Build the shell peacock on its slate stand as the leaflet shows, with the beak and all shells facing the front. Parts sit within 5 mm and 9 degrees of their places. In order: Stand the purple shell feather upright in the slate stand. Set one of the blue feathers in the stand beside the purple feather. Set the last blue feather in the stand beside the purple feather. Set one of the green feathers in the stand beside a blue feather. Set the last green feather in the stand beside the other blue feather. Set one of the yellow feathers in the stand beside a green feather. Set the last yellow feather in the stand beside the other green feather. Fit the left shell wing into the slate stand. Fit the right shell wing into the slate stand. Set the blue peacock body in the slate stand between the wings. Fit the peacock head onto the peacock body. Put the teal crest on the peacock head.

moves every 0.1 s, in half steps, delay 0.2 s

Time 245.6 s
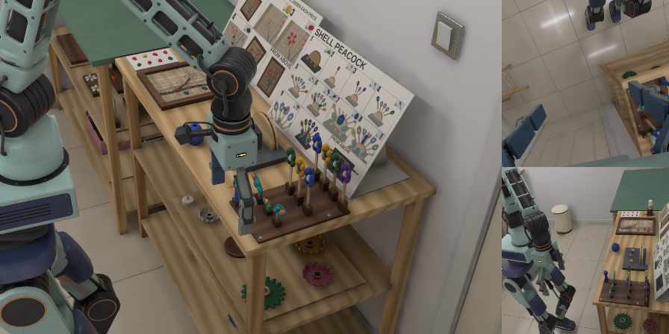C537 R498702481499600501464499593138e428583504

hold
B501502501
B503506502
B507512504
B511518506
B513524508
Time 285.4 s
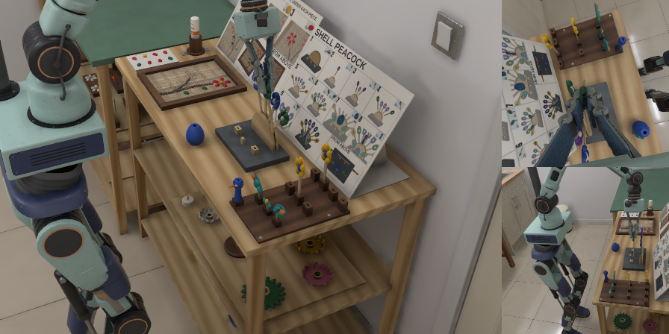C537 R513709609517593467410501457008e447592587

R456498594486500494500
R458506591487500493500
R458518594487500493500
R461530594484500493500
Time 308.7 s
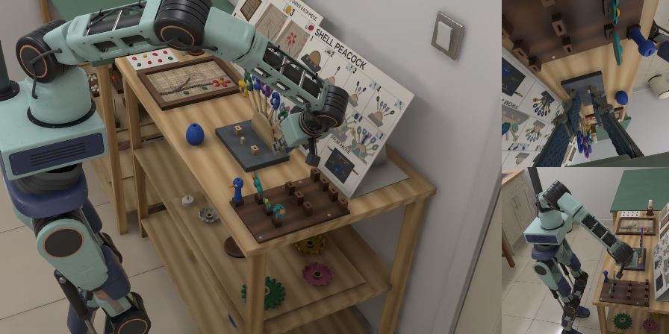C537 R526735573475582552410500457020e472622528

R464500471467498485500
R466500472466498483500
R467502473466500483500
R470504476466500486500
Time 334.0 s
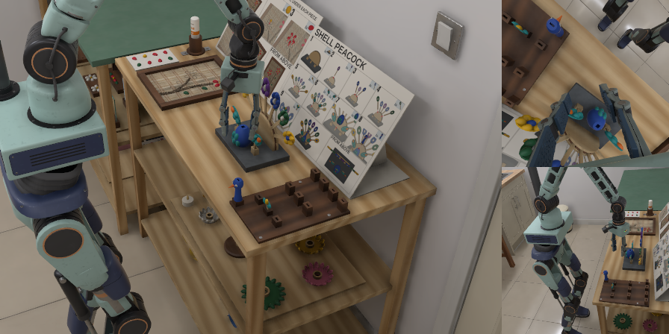C537 R500734589495600500403495524052e453593571

R499502449499538499496
R500500449499538499500
R501500448499536499497
R501500448500538497500
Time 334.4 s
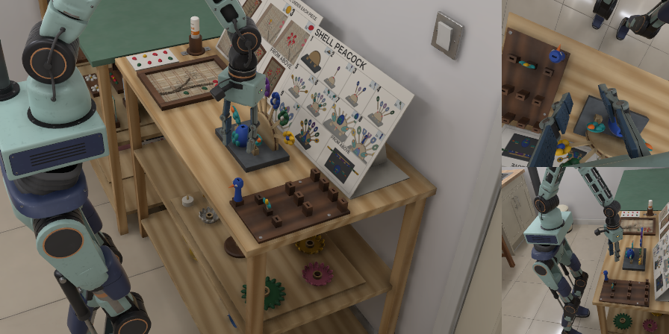C537 R500735578497600501414497551048e452592568

R501502448500538497500
R500504449499536499500
R501510453499536499497
R501518462499538499500
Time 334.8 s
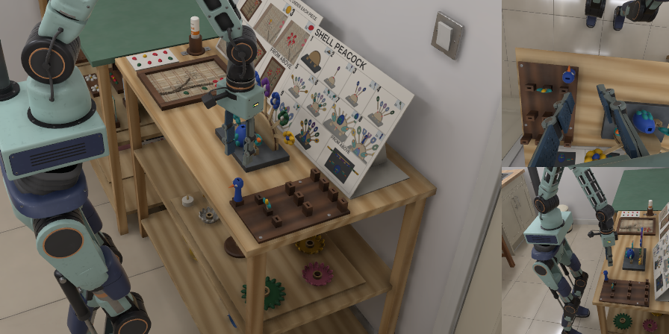C537 R500735566499600501432498573045e451592565

R500532472499534499500
R501548484499522499500
R501550493499512499500
R501536499
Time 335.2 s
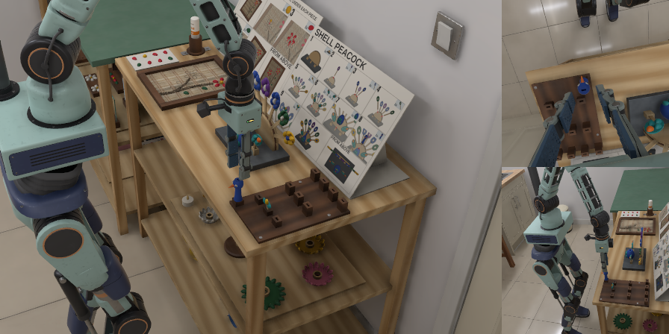C537 R500740559499600501453499588042e457595563

R500520500
R500508500
hold
hold
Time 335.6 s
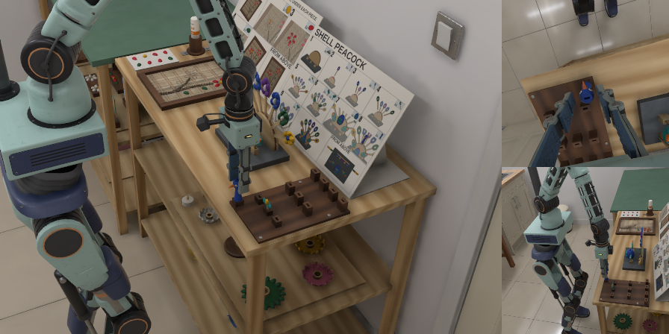C537 R500747558500600500456500590042e461598563

hold
R500500500500500500460
R500500500500500500460
R500500500500500500461
hold
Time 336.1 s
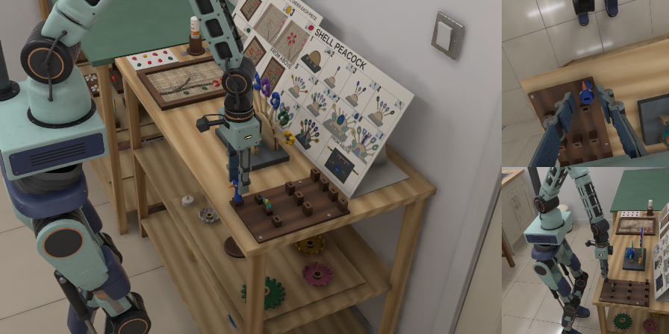C537 R500747558500600500456500590034e461598563

hold
hold
R500492500
R500478500
